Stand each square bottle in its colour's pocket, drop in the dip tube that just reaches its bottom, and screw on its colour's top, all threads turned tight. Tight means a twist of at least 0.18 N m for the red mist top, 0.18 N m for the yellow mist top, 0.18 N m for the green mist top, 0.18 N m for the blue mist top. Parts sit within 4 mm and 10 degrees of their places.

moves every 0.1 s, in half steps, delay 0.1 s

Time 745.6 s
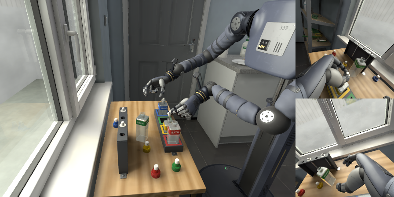C526 R511595457480557420403500524063t515508625i524585626m507586626r490540566l478539560e605560542 L533607427421557520524500597000t516463624i516441625m507455563r490457556l478458551e608577370

L500520500500500500500e502502504
hold
hold
hold
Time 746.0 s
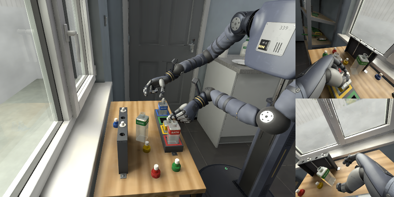C526 R511595457480557420403500524063t515508625i524585626m507586626r490540566l478539560e605560542 L532611427420557520524500597000t516463624i516441625m507455563r490457556l478458551e608577371

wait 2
Lt504489497
hold
L500498500
hold
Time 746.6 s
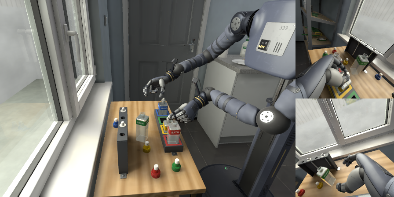C526 R511595457480557420403500524063t515508625i524585626m507586626r490540566l478539560e605560542 L532611427421557520524500597000t517463624i516441625m507455563r490457556l478458551e608577371

hold
hold
Rt500494500i500506500m500506500 Lt500495498i500505498
L501500498499502502500t499500500i500501500
Lt500501500i500498500
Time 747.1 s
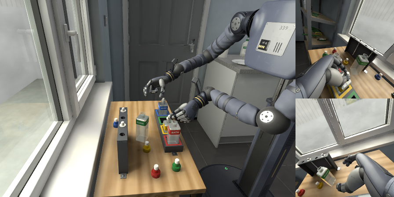C526 R511595457480557420403500524069t515505625i524589626m507589626r490540566l478539560e605560542 L532611427420557520524500597000t517463624i516441625m507455563r490457556l478458551e608577371

Lt500502500i500497500
Lt501504500i500496500
R499500494 L501496498t500509500i500493500m500500502r500501502l500501501
R493504469504506498500e493530469 L511478496t499509500i499494500m500503504r500500504l501502505
